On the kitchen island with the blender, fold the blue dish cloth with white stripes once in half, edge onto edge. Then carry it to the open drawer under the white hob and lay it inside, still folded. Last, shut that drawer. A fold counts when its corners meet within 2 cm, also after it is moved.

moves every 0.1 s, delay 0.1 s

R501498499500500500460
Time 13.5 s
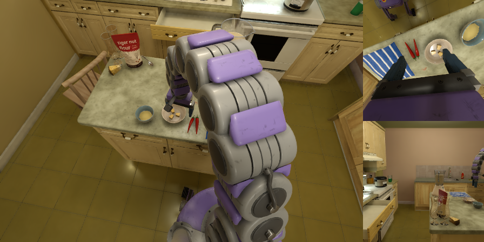C560 R496662359499600500405499532094e510552321

R508501501500500500460
R520505505500499500460
R534509510500498500460
R543511513500498500460
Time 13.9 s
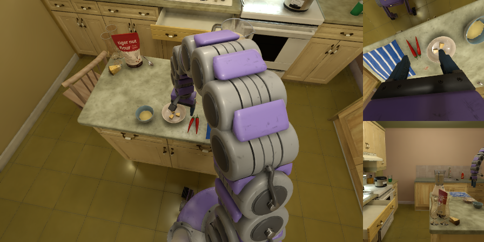C560 R505664361499600500405499530065e516554324

R547513514500498500500
R549513515501498500500
R549513515501497500500
R548513515
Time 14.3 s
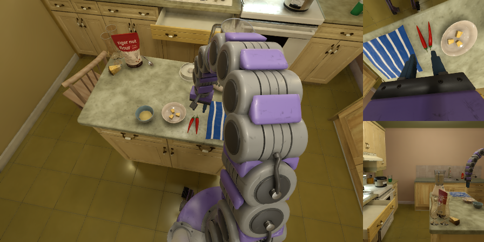C560 R525671368499600500404499527034e532560331

R547514515500498499500
R548514515500497499500
R548512516501497499500
R548512516501498500500
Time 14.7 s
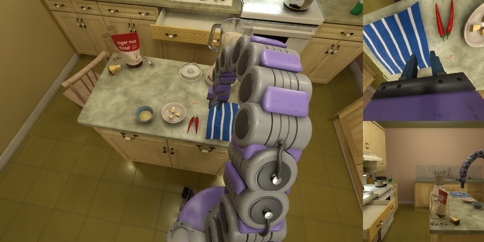C560 R546677376499600500403499523034e547567337

R547514515500498500500
R548514516501497499500
R548513516501497499500
R548513517501498500500
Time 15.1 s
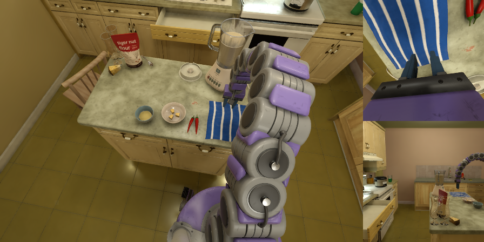C560 R567684383499600499402499520034e561576342

R548513517501498500500
R547514517501497499500
R546513517501497499500
R545513515
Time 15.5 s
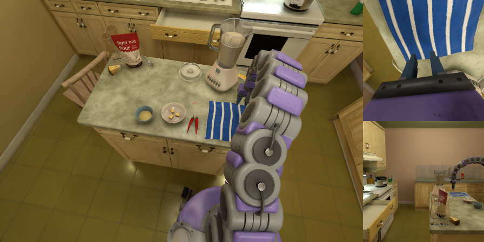C560 R587691390499600499401499516034e571589347

R539510514501498499500
R528508509
R516503506
R506501501501499500500
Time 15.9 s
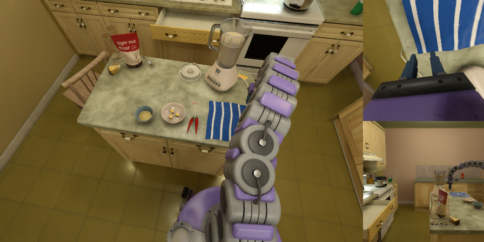C560 R600695394500600499401500515034e577598350

hold
hold
hold
hold
hold
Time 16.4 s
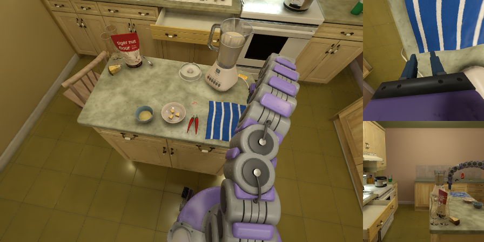C560 R601695395500600500401500514034e577598350

R500497498
hold
hold
hold
R503510498500501501500
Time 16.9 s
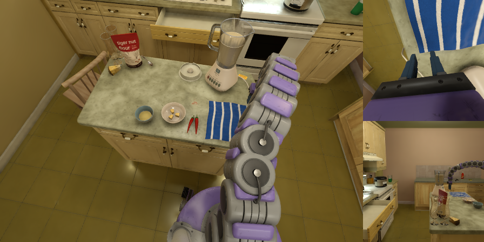C560 R601695395500600500401500514034e577598350

R506521497500501502500
R507524497500500502500
R504521498
R501517498
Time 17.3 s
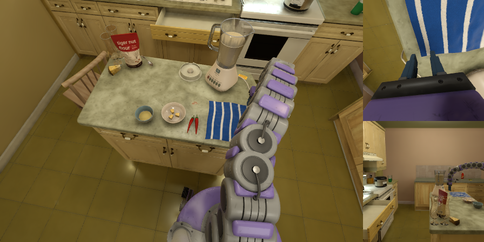C560 R603703394498600500401498514034e580607351

R499514499
R500508499
hold
hold
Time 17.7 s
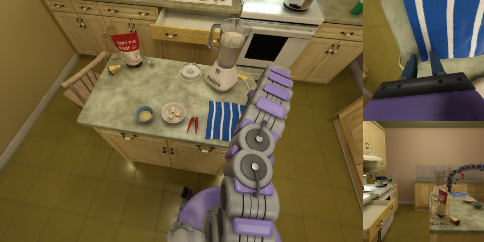C560 R603708394497600500401497514035e580610352

R497501499500500500465
R493501499
R491501500
R492501500
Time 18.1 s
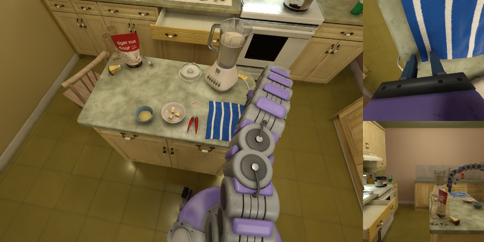C560 R601708395497600500401497514035e579609352

R495501500
hold
R501501499
hold
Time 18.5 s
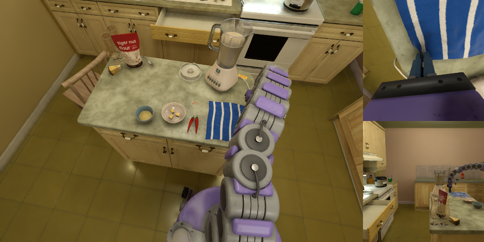C560 R600708395497600500401497514003e578609352

hold
R500488498500500499500
R498475497499500498500
R494463497500500498500
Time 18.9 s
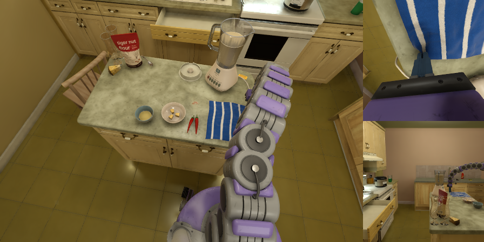C560 R599703394498600500401498514002e577604351

R490460495500500498500
R484461496
R477465498
R470472500499500500500
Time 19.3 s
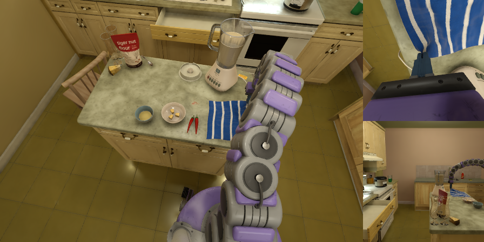C560 R592687393500600501401500514002e573588348

R464479501
R461485504
R460490505
R459497505
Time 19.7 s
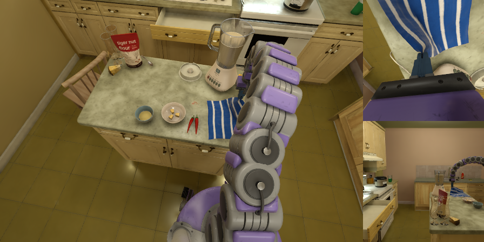C560 R575681395500600500401500514002e562581349

R459502506
R462509506
R465514507
R472515506
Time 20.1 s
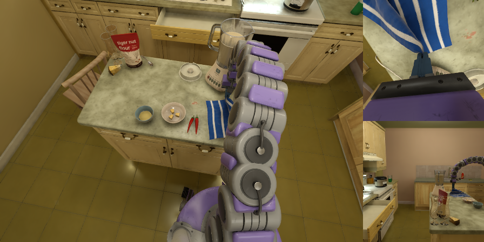C560 R558685399500600499401500514002e551584352

R481511504
R492505501
hold
R501498499
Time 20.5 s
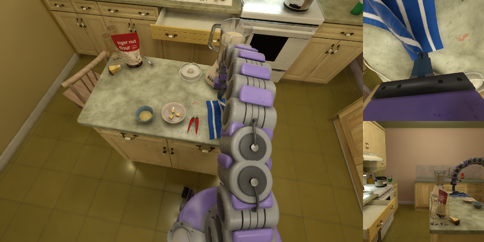C560 R553689400500600500401500514002e547587353

hold
hold
hold
R493505502500497500500
R486512505500493500500
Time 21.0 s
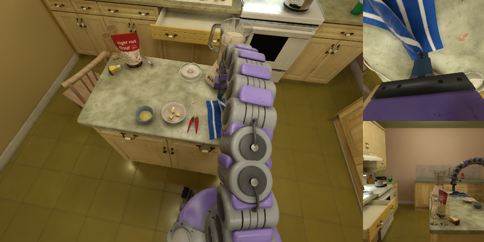C560 R552689401500600499401500513002e546588354

R484518506501492499500
R486519506501493500500
R489520505501494500500
R493521504501495500500
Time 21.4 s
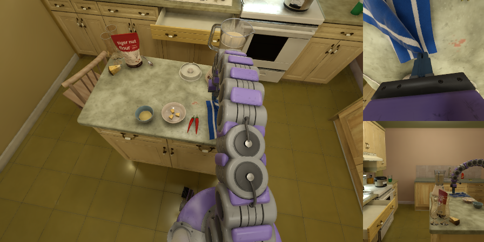C560 R546698403500600500400500502002e541596357

R495521503501497500500
R496518502501498500500
R498509500
R500501499500499500500
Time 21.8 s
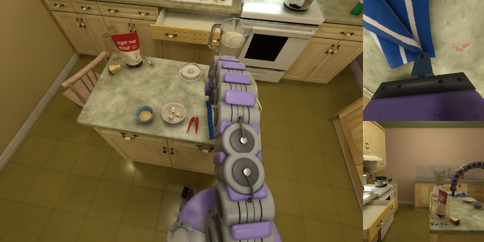C560 R544706405501600500400501498002e540603359

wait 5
R501499498
hold
hold
R501498499
hold
R501498499500500500514
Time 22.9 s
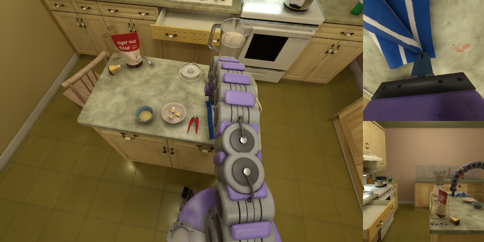C560 R544706405501600500400501498002e540603359

hold
hold
hold
R499492498
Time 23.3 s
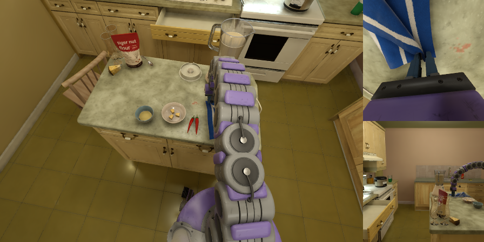C560 R544706405501600500400501498016e540603359

R496482498
R500473495500498500518
R511468491500493500500
R524474484500488501500
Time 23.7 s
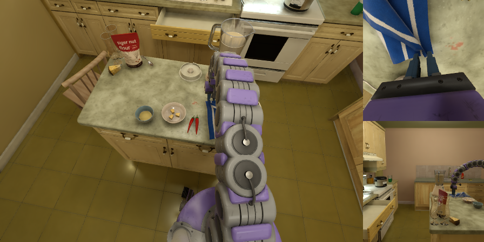C560 R545697403501600500400501493030e541594356

R533485478500483501500
R539495473500479500500
R540497472500478500500
R540496472499479500500
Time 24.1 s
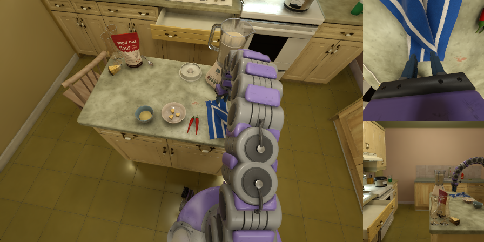C560 R560693393500600501406500465034e554586350

R540496472499479500500
R538498473499479500500
R537497475500480500500
R532497478500483500500
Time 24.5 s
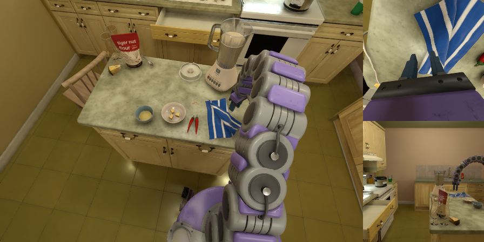C560 R577692382500600501422500438034e568582343

R523498482499487500500
R514498489499492500500
hold
R501499498
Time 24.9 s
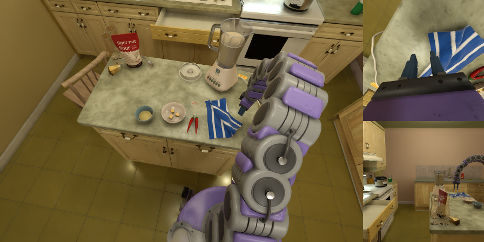C560 R583692377499600500431500428034e573581340

R499499499500500500500
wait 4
R500499499
hold
hold
R500507491
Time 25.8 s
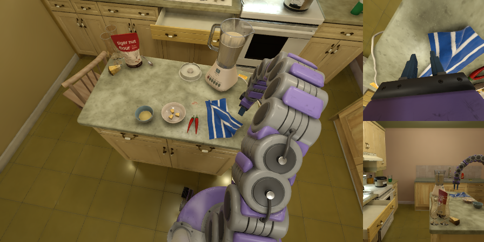C560 R583692377499600500431499428034e573582340

R501516483
R502520479499499501500
R502521478
R501520483
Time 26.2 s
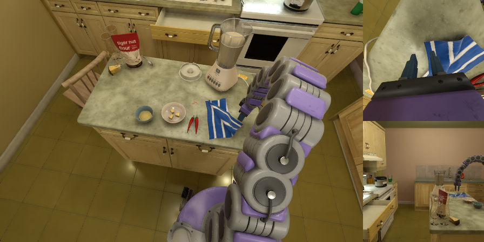C560 R583701369498600499432498427034e576586339

R501517492500500500500
R501514497
R500512499
R500506499
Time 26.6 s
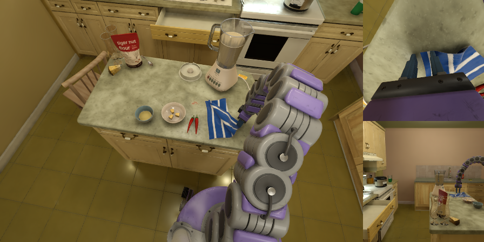C560 R583708367498600498432498427034e577592340

hold
hold
R498501497500500500466
R495501495
R494501493e500502497
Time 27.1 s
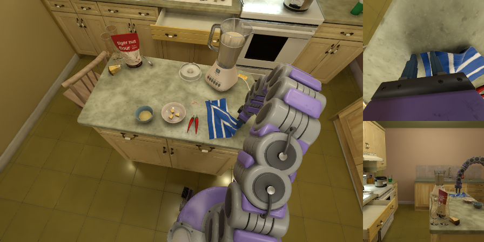C560 R583708367498600498432497427029e576591340

R495501493
hold
hold
hold
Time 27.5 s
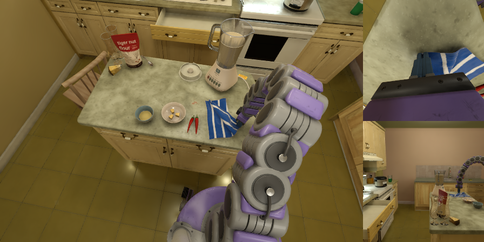C560 R581708365498600498432497427002e577591339

R497490499501503499500
R492478499502507498500
R484470496502510499500
R476470492501512500500
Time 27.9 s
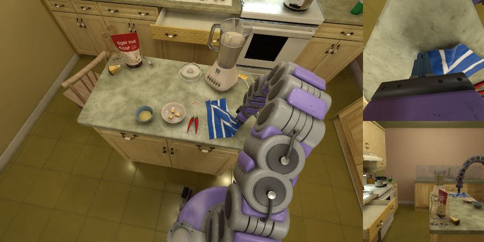C560 R578702365500600500427500432002e572583337

R469476489500512500500
R464484485499512500500
R463489484500511500500
R463493482500511501500
